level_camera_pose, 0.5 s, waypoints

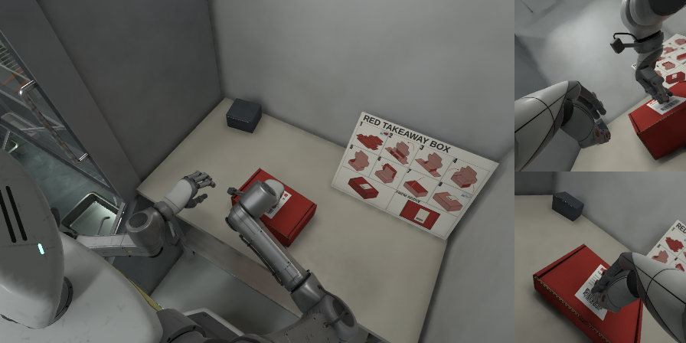R 12 927 522, -8 100 -1, 48 5 88, 0, tips 17 44 133, 25 55 136, 6 53 134, -11 55 131. L -177 864 535, 44 71 55, -44 71 -55, 30, tips 15 -28 135, 25 -74 135, 7 -74 135, -12 -74 132. Base. Camera 1827, -2 82 58, 100 2 0
R503732381492600499548505588000t500500500i500500500m500500500r500500500 L456716384544571555456571445030t500500500i500500500m500500500r500500500 B500500500

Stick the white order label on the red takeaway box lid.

R502736379492600499548505588000t500503499i500498500m500500501r500501500 Li500500501
